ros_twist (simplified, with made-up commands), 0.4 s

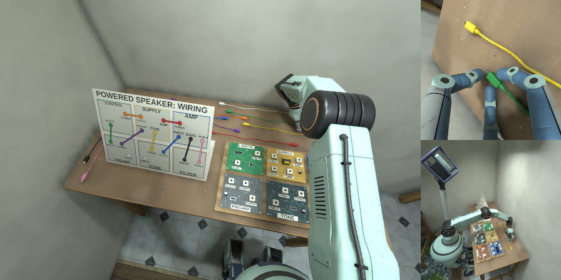R 621 -120 19, -2 -64 -77, 3 77 -64, 24, tips 0 -21 146, 17 9 146, -17 9 146. Base. Camera 42 224 677, 53 11 -84, 20 -98 0

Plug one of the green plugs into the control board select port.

twist: {linear: {x: -0.001, y: 0.003, z: -0.003}, angular: {x: 0.00, y: 0.00, z: 0.00}}
gripper: {position: 0.011}
thumb: {thumb_x: 0.000, thumb_y: 0.010, thumb_z: 0.002}
index: {index_x: -0.006, index_y: -0.003, index_z: 0.000}
middle: {middle_x: 0.006, middle_y: -0.003, middle_z: 0.000}
cmd_vel: {linear: {x: 0.000, y: 0.000}, angular: {z: 0.000}}
